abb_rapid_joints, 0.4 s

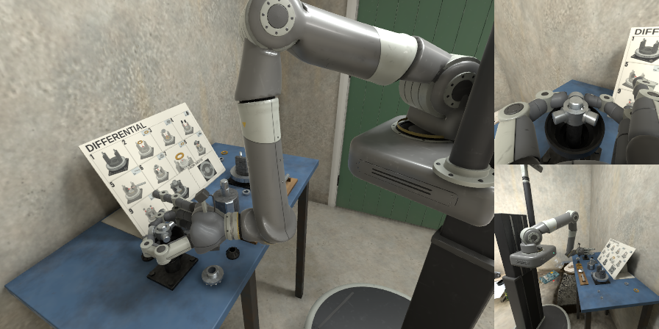R joints -57 64 14 119 154 114 -139, 357 591 119, 61 79 -2, 79 -61 0, 24, tips 0 -26 158, 30 106 171, 0 21 160, -30 106 172. Torso joints 828. Base. Camera -151 677 520, 71 -52 -47, -62 -78 -7
MoveAbsJ [-56.9,63.6,13.8,119.0,153.5,113.6,-139.2], vmax, fine, tool0;
g_MoveTo 24.0;
Set_thumb [0.0,-25.9,158.1];
Set_index [30.3,105.8,171.4];
Set_middle [0.0,21.3,159.8];
Set_ring [-30.3,105.6,171.9];
Set_torso [827.7];
Set_base [0.0,0.0,0.0];

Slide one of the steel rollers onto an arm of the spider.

MoveAbsJ [-57.0,63.6,13.8,119.1,153.5,113.7,-139.2], vmax, fine, tool0;
g_MoveTo 27.1;
Set_thumb [0.0,-28.1,158.1];
Set_index [30.3,105.1,171.0];
Set_middle [0.0,23.5,160.0];
Set_ring [-30.3,106.3,172.0];
Set_base [0.2,0.0,0.0];
